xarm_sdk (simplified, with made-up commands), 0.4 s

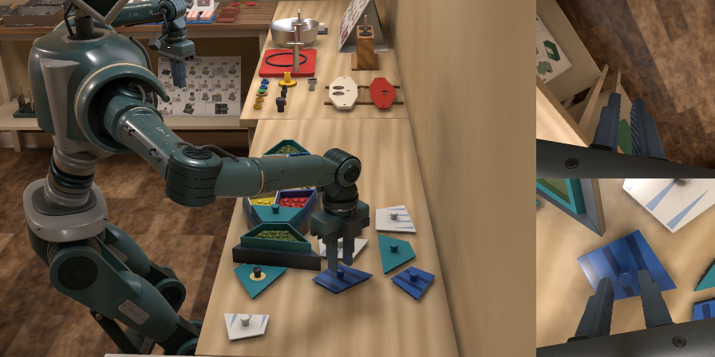R 385 -494 45, 0 0 -100, 98 21 0, 27. L 306 323 181, 0 1 -100, -36 93 1, 12. Base. Camera -176 -1565 847, 32 83 -45, 92 -38 -4
right.set_servo_cartesian([384.6, -493.6, 44.7, 179.9, 0.1, 102.1])
right.set_gripper_position(207)
left.set_servo_cartesian([306.0, 322.7, 181.5, 179.7, 0.2, -158.9])
left.set_gripper_position(95)
base.move(0.0, 0.0, 0.0)

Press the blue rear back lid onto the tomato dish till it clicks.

right.set_servo_cartesian([384.5, -493.6, 23.4, 180.0, 0.0, 102.6])
